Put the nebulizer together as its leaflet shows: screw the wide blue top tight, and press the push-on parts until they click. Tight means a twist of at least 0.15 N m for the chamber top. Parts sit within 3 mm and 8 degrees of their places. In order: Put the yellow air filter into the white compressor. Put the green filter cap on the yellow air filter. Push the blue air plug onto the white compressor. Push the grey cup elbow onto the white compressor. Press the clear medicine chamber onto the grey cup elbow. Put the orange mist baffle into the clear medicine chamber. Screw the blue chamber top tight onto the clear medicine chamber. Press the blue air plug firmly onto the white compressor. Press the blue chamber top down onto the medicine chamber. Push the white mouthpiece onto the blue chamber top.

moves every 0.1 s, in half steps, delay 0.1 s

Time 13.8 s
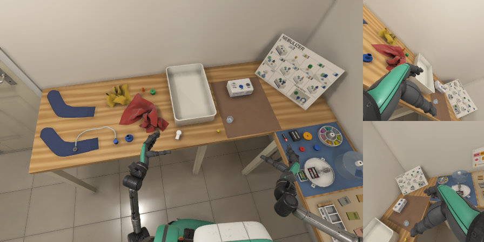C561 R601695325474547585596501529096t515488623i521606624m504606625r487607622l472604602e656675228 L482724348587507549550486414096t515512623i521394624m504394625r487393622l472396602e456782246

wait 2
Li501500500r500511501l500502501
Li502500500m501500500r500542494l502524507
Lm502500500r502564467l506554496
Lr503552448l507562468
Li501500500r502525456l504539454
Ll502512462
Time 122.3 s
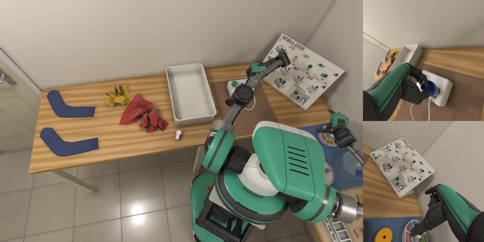C561 R703741387524590537529457585072t515488623i515606624m506544574r490540566l479539559e710707266 L617746469498600496589500455014t515469624i524441625m507439625r490457556l478458551e578706401

Rt500503501i500499500 Lt500485495i498506498
R494498509499500504500t500511502i500494502 L500500500t500482495i498507498m499510496
R482496524500500512500t500516501i500489501 L500502500t500481494i498508497
R472494536501498516500t500514500i500485501 L500504500500516498500
R467494539501498518500t500510500i500488500 L500504500498538498500m499511495
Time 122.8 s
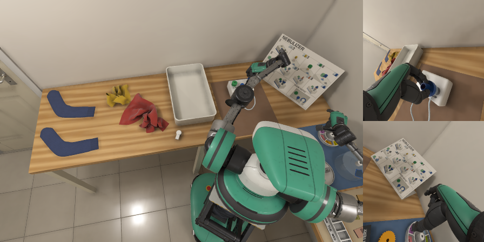C561 R700741392517591537532459585051t515502624i515594625m506544574r490540566l479539559e710705271 L617747469498600496588500452013t515469624i523441625m506439625r490457556l478458551e576705402

R465494541502498520500t500510500i500489500 L498504500498554498500t500479493i499509497m499512495
R462496544500498522500t500513500i500487500 L498504500497562496500
R450498559501498528500t500506500i500489500e498466562 L500504500497578496500
R436498571503498534500t500503500i500495500 L500506500495594497500
R426502571503498536500t500502500i500497500 L498506500495602497500
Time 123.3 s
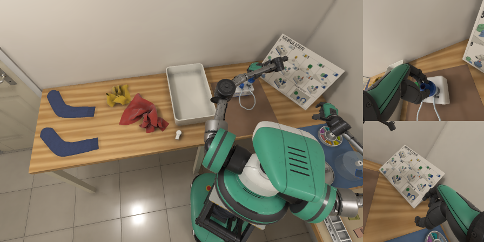C561 R688740406495592539539466585032t515514624i515578625m506544574r490540566l479539559e710697286 L617746469497600496543498410013t515469624i524442625m505440625r490457556l478458551e552704410

R421508566503498538500 L500506500495604495500
R423508566504498540500t500499500 L500506500495604495500
R425510567506498540500t500506499i500492499m500500499r500500499l500500499e487502570 L500506500495604495500
R426512571505498538500t500501500i499500500m501500500r499500500l500499500 L500506498497606494500
R427514573505498538500t500508499i500494499m500500499r500500499l500500499 L500506498497606494500
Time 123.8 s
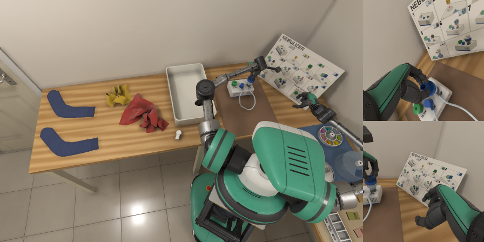C561 R666742424464583542548478585025t515518624i515573625m506544574r490540566l479539559e707697305 L617746469497600496454495412013t515469624i524442625m505440625r490457556l478458551e532709410

R429516575506498540500t500499500i500504500m500500501r500500501l500500501 L500508500495604495500
R431518575508498539500e475536572 L500506502495604495500
R431520575508498539500e471544571 L502506500497604494500e536516507
R431524575509498537500e468554567 L502506500497596494500t499485495i499506498m500508497
R431526573509500537500 L502504500497560496500t500495499i500502499m500502499
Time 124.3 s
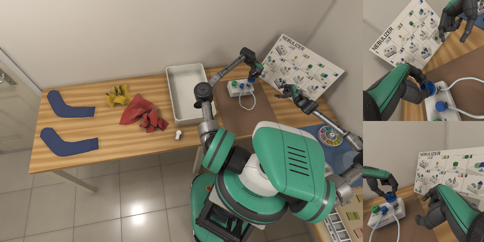C561 R646746443437563545551490585027t515518624i515576625m506544574r490540567l479539560e700707325 L617746469497600496402496481013t515469624i524442625m505440624r490457556l478458551e536714411

R434528568509500537500 Lt500501500i500499500m500499500
R443526562508500533500 L500502500500504500500t500501500i500498500m500498500
R453526552507500527500 Lt500501499i500498500m500497500
R463522540506500521500 L500500500t500501500i500497500m500497500
R475518527505500515500 L500498500500490500500t500505499i500492500m500494500r500501502l500501501
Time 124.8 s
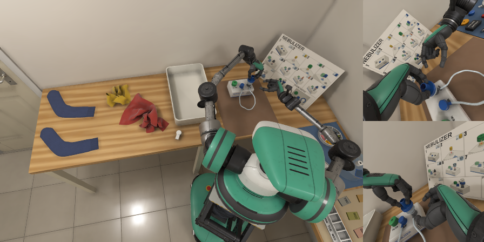C561 R631753458422541547552500586027t515518624i515576625m506544574r490540567l479539560e689724337 L617747469497600496400497491019t516472624i524439625m505437624r490457556l478458551e539714411

R489510514503500507500 L500496500500456502500t499506500i500492500m500494500r500503503l500502504
L500498500503420504500i500493501m501495501r500504505l501503504
L500498498505400503500t500501501m501497501r500501506l501502505
L500498498505396503500r500500505l501500503e475472495
L500498500503396504500t500498500r500500503l500500503
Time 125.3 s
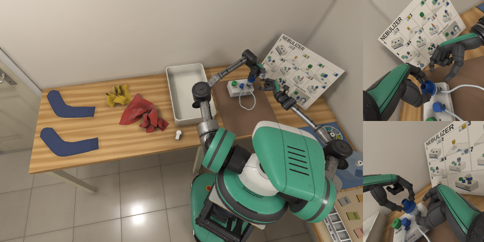C561 R629754460421538548552500586027t515518624i515576625m506544574r490540567l479539560e687727339 L617747469497600496427495432032t515477625i524430626m506431625r490460563l479461556e529711410

L500498502503398504500r500500502
L500500502503398504500r500500502l500500502
L500500500503396506500r500500502e564476502
L500498500503396506500
L500496500503396506500l501500501
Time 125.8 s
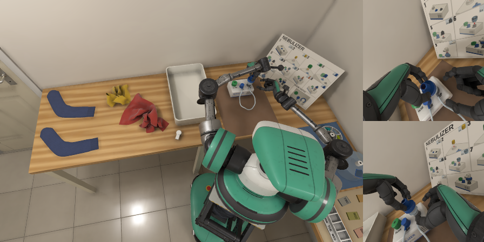C561 R629754460421538548552500586027t515518624i515576625m506544574r490540567l479539560e687727339 L617746469498600496510496401030t515476624i524430626m506431625r490460566l478461559e542705411

L500498498503396506500
L500500498503400506500
L501500496501416504500e603500476
L501500496501432504500
L502498498501440504500
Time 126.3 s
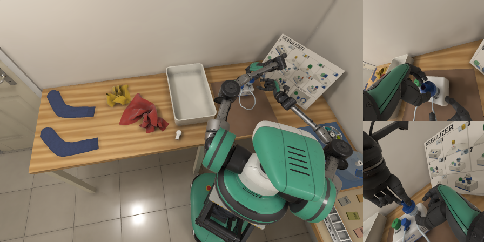C561 R629754460421538548552500586027t515518624i515576625m506544574r490540567l479539560e687727339 L617746469498600496578499438030t515476624i524430626m506431625r490460566l479461560e568705406

L500502498500456502500
L499500496500478502500
L498500498
L498500498500500500500
hold
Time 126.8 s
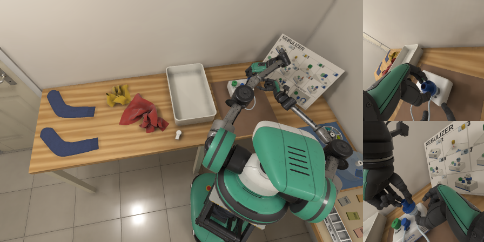C561 R629754460421538548552500586027t515518624i515576625m506544574r490540567l479539560e687727339 L617746469498600496589500455030t515476624i524430626m506431625r490460566l479461560e578706401

L500500500
hold
hold
Li500502500m500501500
L499500496504500497500t500496500i500506500m500505500
L499500494507500497500i500506500
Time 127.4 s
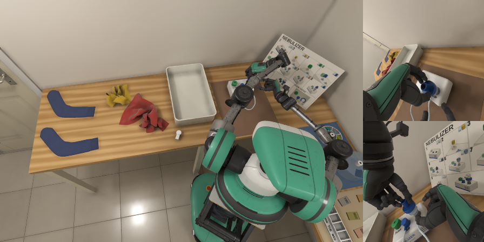C561 R629754460421538548552500586027t515518624i515576625m506544574r490540567l479539560e687727339 L617747469498600496589500455030t515476624i524431626m506431625r490460566l479461560e577706402

L499500494507500497500t500496500i500507500m500505500
Lt500496500i500507500m500505500
Lt500496500i500507500m500505500
L500502500t500496500i499501499m500505500
Lt499500500i499502499m500501500
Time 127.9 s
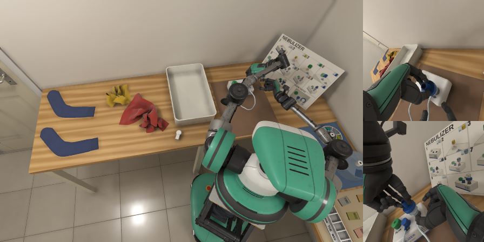C561 R629754460421538548552500586027t515518624i515576625m506544574r490540567l479539560e687727339 L617747468500600500589500455016t515471625i525440627m506439626r490460566l479461560e573706404

L500504500498506500500t501492498i498507498m500504498r500500499l500500499
L500504500498534500500t502483494i498512496m500507496r500500497l500500497
L500504498500562500500t503477492i498514495m499510495e410490530
L500504498500584498500t502478492r500500497
L498504498498594498500t501482494i498512496m500507497r500500497l501499498
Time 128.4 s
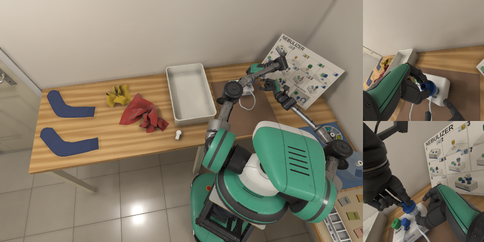C561 R629754460421538548552500586027t515518624i515576625m506544574r490540567l479539560e687727339 L617747468500600500572501431013t516469624i524441626m506441624r490460563l479461557e558705409

L500504498498600500500t501480493i497513496m500508497l501499498
L500504498498604500500t501479493r500500497l501499498e393504504
L500504498498604500500r500500497l500500498
L500504498498604500500i498514495l500500498
L500506498498604498500r500499497l500500498
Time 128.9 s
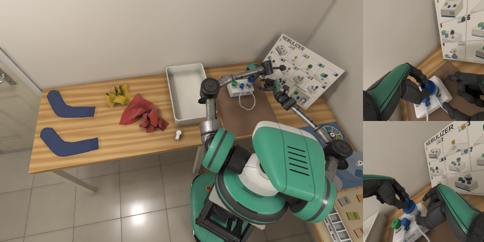C561 R629754460421538548552500586027t515518624i515576625m506544574r490540567l479539560e687727339 L617747468499600500491500400013t516469624i524440626m506441625r490460559l479460554e533707410

L500506498498604498500e446518492
L498506498498604498500
L498506500498604500500t500479492r499499499l500499499
L500506500498604500500
L500506500498604498500
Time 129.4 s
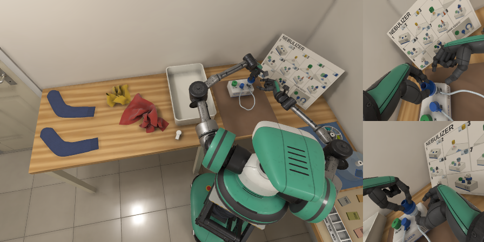C561 R629754460421538548552500586027t515518624i515576625m506544574r490540567l479539560e687727339 L616747468499600500415499448013t515469624i525441626m506441625r490459557l479459552e528712410

L500504500500582498500t501489497i498506498m500504498
L500502500500544498500t501500500i500499500m500501500r501500500l500501500
Lt501501500m500499500
L498500500t500501500i500498500m500498500
Lt500501500i500498500m500497500
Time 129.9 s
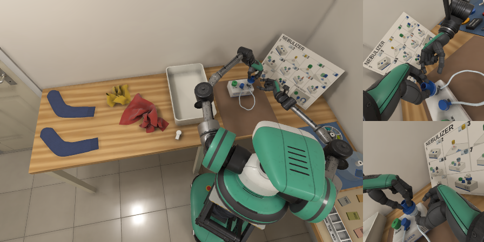C561 R629754460421538548552500586027t515518624i515576625m506544574r490540567l479539560e687727339 L617747468500600500400500492016t516471624i525440626m506440625r491459557l478459552e534714411

L500498500t500502500i500497500m500497500
L500498500500478500500t500508500i500489499m500492500r499501504l501500502
L500498500500438502500t500507500i499491499l501501505e458484492
L498498500500408502500t500503500i499494499
L500498498502398500500i499499500r500500505l500501502
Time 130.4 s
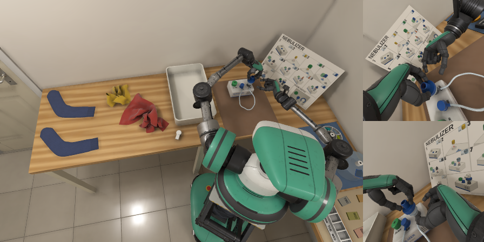C561 R629754460421538548552500586027t515518624i515576625m506544574r490540567l479539560e687727339 L616747469499600500407499464032t516477624i525430625m506431625r490460560l479460555e528711410

L502500498502398498500l500500502
L502498500502396498500t499499500r500500504e515472501
L502498502502396500500l500500502
L502498500502396500500r500500502l500500502
L502498500500396500500e574480506
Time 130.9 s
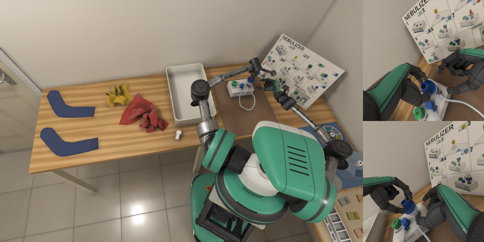C561 R629754460421538548552500586027t515518624i515576625m506544574r490540567l479539560e687727339 L616747468500600500472500404031t515476624i524430625m506430625r490460565l478461558e532706410

L500498500500396502500
L502498500500396502500
L502498500500396502500
L502498500500402502500
L502498498498412500500e607502475
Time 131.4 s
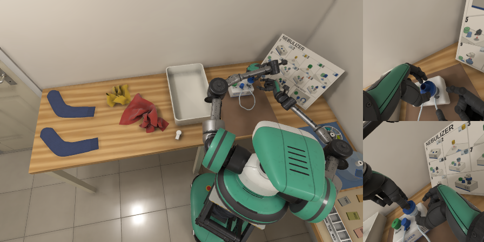C561 R629754460421538548552500586027t515518624i515576625m506544574r490540567l479539560e687727339 L617747469500600501559500419031t515476624i524430625m506430625r490460566l478461559e557704409

L501500496498422500500
L500498498500448500500
L500502498500478502500
L498500498
hold
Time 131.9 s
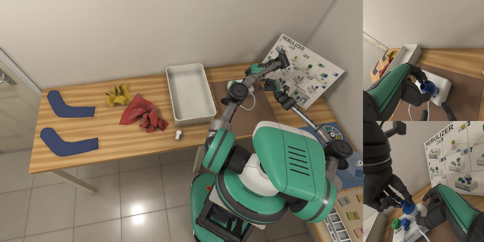C561 R629754460421538548552500586027t515518624i515576625m506544574r490540567l479539560e687727339 L617747469500600500589500455031t515476624i524430625m506430625r490460566l478461559e573705404

hold
L502498500500500498500t500499500i500502500
Lt500496500i500505500m500504500
L500498498i500505500
L498500498t500496500i500505500
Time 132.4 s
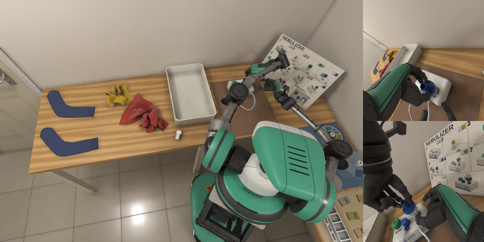C561 R629754460421538548552500586027t515518624i515576625m506544574r490540567l479539560e687727339 L617747468500600500589500455026t515474624i524433625m506432625r490460566l478461559e572705404

Lt500496500i500505500m501504500
L500502500i500505500m501504500
Lt500497500i500505500
L500504500500506500500t500499500i500506500m500504500
L500504500500534500500t500498499i499502499m499501499
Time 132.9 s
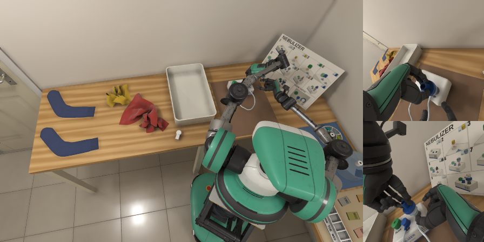C561 R629754460421538548552500586027t515518624i515576625m506544574r490540567l479539560e687727339 L617747468500600500589500455017t515470624i524439626m507437625r490460566l478461559e572705404

L500504498498566500500t501489497i499505498m499504498r500500498l501500499
L498502498498586500500t502480493i498508496m499507497r500500497l501500497e389488526
L498502498498596498500t501478492i498511496m500508497
L498502498498602498500r500500497
L500502498500604500500t500481493m500509497r500500497l500500498
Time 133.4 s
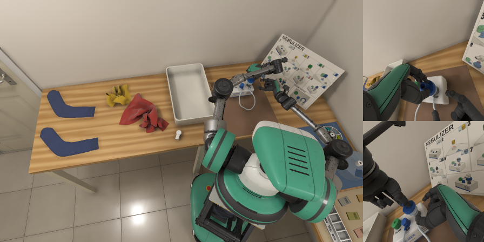C561 R629754460421538548552500586027t515518624i515576625m506544574r490540567l479539560e687727339 L617747468500600499542499409013t517467623i524441625m506438624r490460563l479461556e546704410

L500502500500604500500l501499498e406508498
L500502500498602498500t499481493r500500497l501499498
L500504500498602498500r500500497l500499498
L500504500498604498500
L498504500498604498500r500499497l500500498
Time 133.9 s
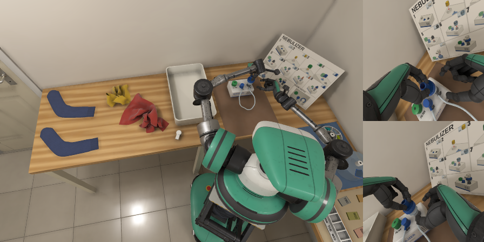C561 R629754460421538548552500586027t515518624i515576625m506544574r490540567l479539560e687727339 L617747468499600500453499412013t516467623i524441625m506439624r490460559l479459553e528708410

L498504500498604498500e494520501
L498504502498604498500
L500502502498602500500t499482494l500499499
L500502502500578498500t499491498i499505499m500504499
L502500500500538498500t500500499i500499500m500500501l500500501
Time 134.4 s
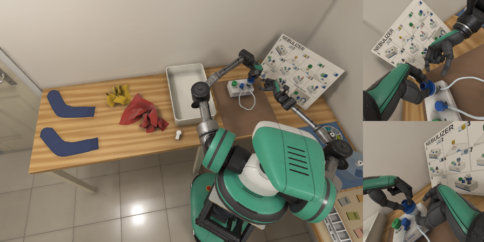C561 R629754460421538548552500586027t515518624i515576625m506544574r490540567l479539560e687727339 L616747468499600500402499482013t516468624i524441625m506439624r490459557l479459551e533713411

L500500500498510500500t500501500m500499500l500501501
Lt500501500i500498500m500498500
L500498500t500501500i500498500m500498499
L500496500t500502500i500497500m500496500
L500496500500474500500t499510500i500489500m500490500r500502503l501501502
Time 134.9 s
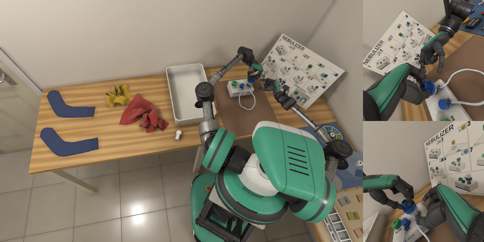C561 R629754460421538548552500586027t515518624i515576625m506544574r490540567l479539560e687727339 L616747468499600500400499492018t516470624i524438625m505436625r490459557l478460552e535713411

L500498498500434500500t499515501i500484500m500486501r500501506l501502503
R495504505 L498500498502406500500t499517501i500482500m501484501l501501505e447476490
R488512512500500502500 L500498498502398500500m501489500l500500504
R481518516 L502498498502398498500t500506500r500500502
R475518517 L502500500502396500500r500500502l500500502
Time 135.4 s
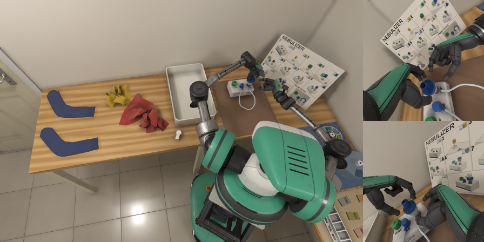C561 R628756462420537548551500586027t515518624i515576625m506544574r490540567l479539560e685729341 L616747468499600500427499432056t515488625i524418625m506418625r490460563l479461557e526708409

R471518518 L502498500502396500500r500500502l500500502e540474505
R471520518 L502498500500396500500
R472516516 L502498500500396500500r500500502
R474516515 L500498500500396502500e590486503
R478514514 L502498500500396502500
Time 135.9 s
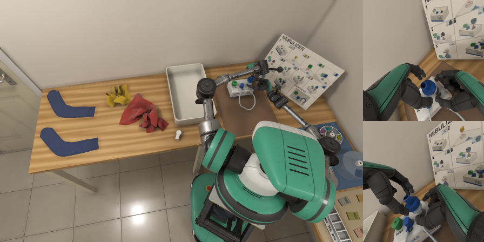C561 R620761466420537548551500586027t515518624i515576625m506544574r490540567l479539560e677733345 L617747468501600499510499401058t515489625i524417625m506417625r490460566l478461559e542703410

R482512512 L502498500500396502500
R487508507 L502500498500402500500
R491506504 L501500496500412500500e608504477
R494504503 L501500496498422502500
L499498496498452502500
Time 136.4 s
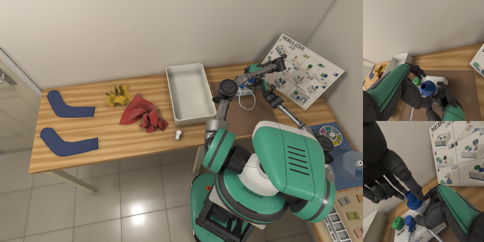C561 R617763469420537548551500586027t515518624i515576625m506544574r490540567l479539560e673734347 L617747469501600500582499443058t515490625i524417625m506417625r491460566l478461560e569704405

R500500500
L498498500500498500500
hold
hold
hold
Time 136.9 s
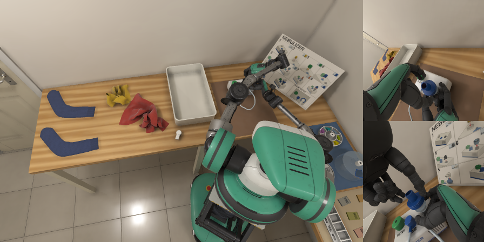C561 R616763469420537548552500586027t515518624i515576625m506544574r490540567l479539560e673734347 L617747468500600499589499455058t515490625i524417625m507417625r491460566l478461560e572705404

hold
L500512500
R498498498500500498500 L500522500502500500500
L500526500
L500520500
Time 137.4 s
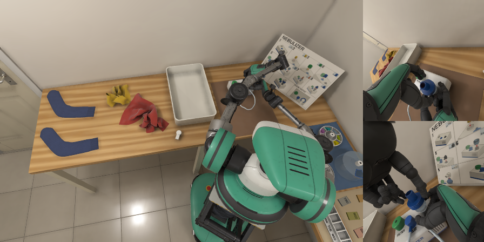C561 R616763469421538548552500586027t515518624i515576625m506544574r490540567l479539560e673734347 L617750468500600500589500455058t515490625i524417625m507417625r491460566l478461560e572707405

L500512498
hold
hold
R500500498 L500498500
hold
hold
